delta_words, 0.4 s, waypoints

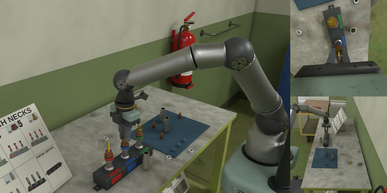R -61 565 861, 0 100 0, 71 0 -71, 19. Base. Camera 1525, 1 42 91, 100 -2 0

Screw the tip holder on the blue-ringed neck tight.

R left 1 cw 1 open 17 B500500500
